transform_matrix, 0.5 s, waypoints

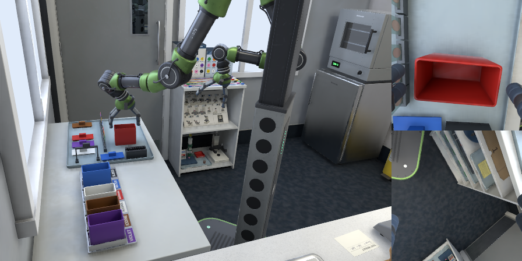R 225 -175 214, 35 18 -92, 87 31 39, 126, tips 0 -75 146, 12 74 147, -12 74 147. L 546 114 108, 13 -12 -99, -76 -65 -2, 112, tips 0 65 145, 12 -64 147, -12 -64 147. Base. Camera -283 1261 746, 34 -84 -43, -91 -40 7
right matrix: -0.351 0.868 0.350 0.225 0.935 0.305 0.181 -0.175 0.050 0.391 -0.919 0.214; gripper: 0.126; thumb: 0.000 -0.075 0.146; index: 0.012 0.074 0.147; middle: -0.012 0.074 0.147
left matrix: 0.641 -0.757 0.127 0.546 -0.748 -0.653 -0.115 0.114 0.170 -0.021 -0.985 0.108; gripper: 0.112; thumb: 0.000 0.065 0.145; index: 0.012 -0.064 0.147; middle: -0.012 -0.064 0.147
base: 0.000 0.000 0.000

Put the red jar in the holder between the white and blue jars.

right matrix: -0.349 0.870 0.349 0.225 0.936 0.305 0.175 -0.175 0.046 0.388 -0.921 0.214
left matrix: 0.642 -0.756 0.129 0.546 -0.747 -0.655 -0.115 0.114 0.171 -0.022 -0.985 0.092; gripper: 0.094; thumb: 0.000 0.055 0.145; index: 0.012 -0.056 0.147; middle: -0.012 -0.056 0.147
